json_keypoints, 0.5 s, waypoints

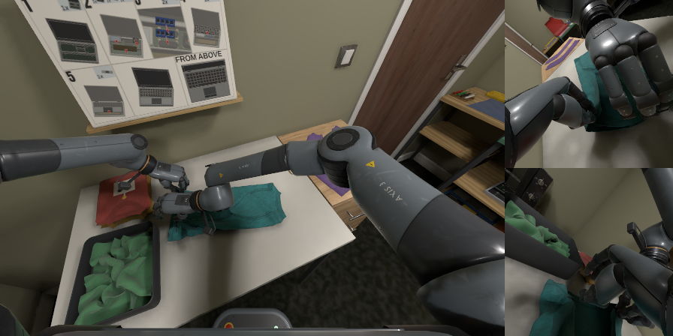R 420 277 62, 8 48 -87, 1 87 49, 30, tips 17 23 123, 26 70 125, 6 70 125, -15 70 121. L 523 270 63, 0 0 -100, -19 98 0, 0, tips 16 -40 124, 24 -54 126, 6 -52 125, -13 -48 121. Base. Head 0 49. Camera 129 0 639, 66 0 -75, 0 -100 0
{"right": {"points": [410.6, 219.3, 166.2, 420.1, 255.5, 49.5, 420.7, 299.4, 74.0], "thumb": [17.1, 23.5, 123.4], "index": [25.6, 70.2, 124.6], "middle": [5.6, 70.3, 125.0], "ring": [-14.6, 70.0, 121.1]}, "left": {"points": [523.2, 269.8, 183.3, 521.4, 279.8, 63.3, 525.2, 260.1, 63.3], "thumb": [15.5, -39.9, 124.2], "index": [24.0, -53.6, 125.6], "middle": [5.6, -52.2, 125.1], "ring": [-12.6, -47.9, 121.3]}, "base": [0.0, 0.0, 0.000], "head": [0.000, 0.849]}

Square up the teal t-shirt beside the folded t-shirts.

{"right": {"points": [375.6, 171.1, 215.2, 375.7, 182.8, 93.1, 372.7, 230.6, 108.0], "thumb": [16.8, 23.2, 123.4], "index": [25.6, 71.0, 124.7], "middle": [5.6, 70.4, 124.9], "ring": [-14.4, 70.1, 121.1]}, "left": {"points": [523.1, 269.9, 183.3, 521.2, 280.0, 63.3, 525.1, 260.0, 63.3], "thumb": [22.2, -78.2, 103.8], "index": [22.1, -29.4, 113.7], "middle": [5.6, -40.2, 118.9], "ring": [-13.2, -48.1, 121.3]}}
